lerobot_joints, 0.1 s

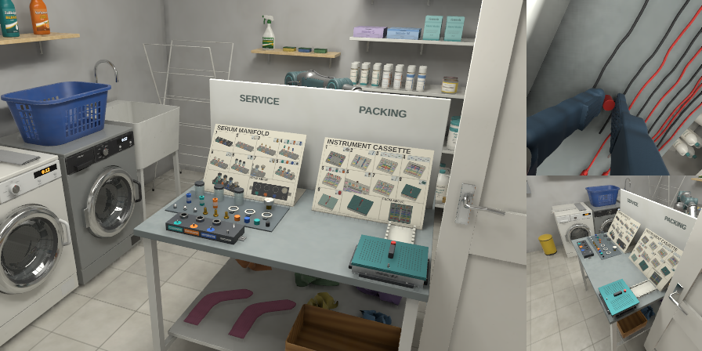R joints -4 80 33 8 79 -60, 745 82 18, -22 13 -97, -85 46 25, 15. Torso joints 267. Base. Camera 2361 -1235 786, -85 37 -37, 40 92 2
{"j1.pos": -3.7, "j2.pos": 79.8, "j3.pos": 32.8, "j4.pos": 8.4, "j5.pos": 79.4, "j6.pos": -60.0, "grip.pos": 17, "t1.pos": 267.1, "forward.pos": 0.0, "left.pos": 0.0, "turn_left.pos": 0.0}

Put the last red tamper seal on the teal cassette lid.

{"j1.pos": -3.7, "j2.pos": 72.9, "j3.pos": 44.7, "j4.pos": 8.2, "j5.pos": 73.8, "j6.pos": -60.7, "grip.pos": 13, "t1.pos": 267.1, "forward.pos": 0.1, "left.pos": 0.0, "turn_left.pos": 0.0}
